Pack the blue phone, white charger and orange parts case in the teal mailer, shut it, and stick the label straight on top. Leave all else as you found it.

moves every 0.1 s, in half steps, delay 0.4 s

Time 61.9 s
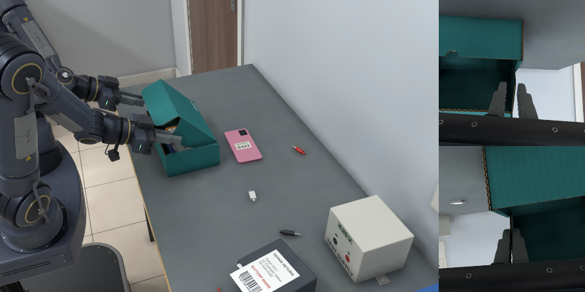C538 R469669487588539527473495596002e405582427 L438665529581549531468493594016e349582548

L487456441510528544536
L504450448509530543500
L519444453506534543526
L534446466505536541500
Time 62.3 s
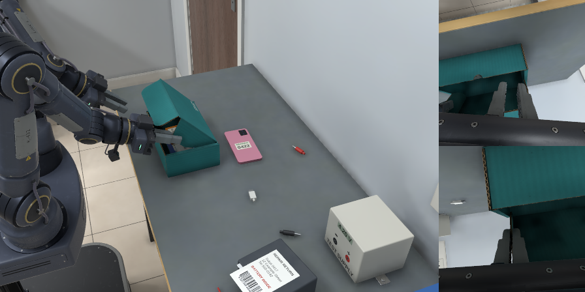C538 R469669487588539527473495596002e405582427 L428664518567569527487475596016e344583552

L545452478502538541511
L554464491501542540500
L565474503498546540506
L570486515495546539500
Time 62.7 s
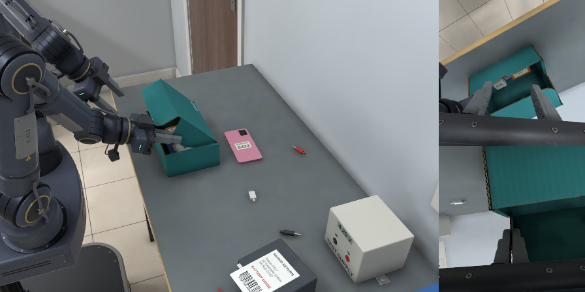C538 R469669487588539527473495596002e405582427 L429653507546587519519469593066e348582549

L572496524492548539500
L572506529487550539500
L566514532484550539500
L552522528483548535500
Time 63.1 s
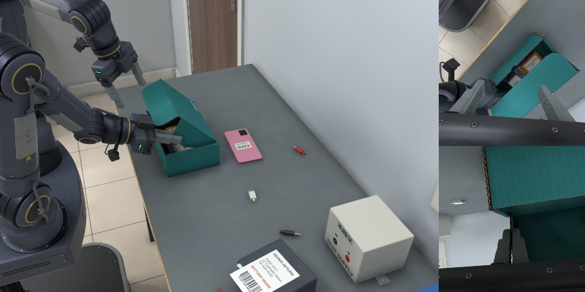C538 R469669487588539527473495596002e405582427 L441644504521597508555481581083e362581541

L539528522483544532500
L518532514486532523500
L503538506491518514500
L492534500496508504500
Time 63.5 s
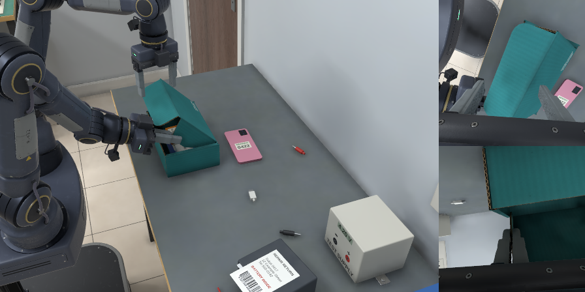C538 R469669487588539527473495596002e405582427 L456645510491600496583509556083e387588537

L490530498499504501500
L493516498500500500500
hold
hold
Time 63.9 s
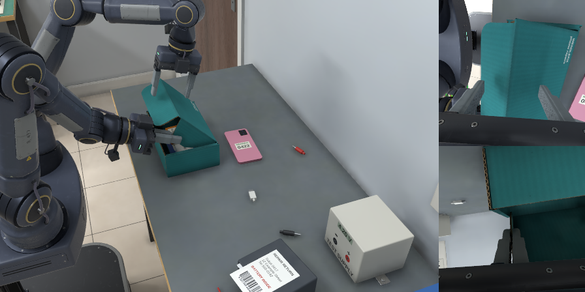C538 R469669487588539527473495596002e405582427 L462652513471595490590530532083e402598538

hold
hold
R500500500500500500514
hold
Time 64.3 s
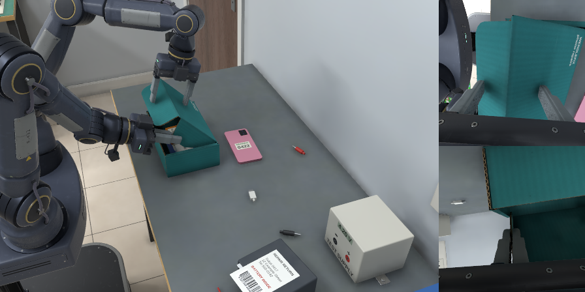C538 R469669487588539527473495596002e405582427 L461657513471595490590531530083e402598538

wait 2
R497498500 L497500500
hold
R493496498
R478490493
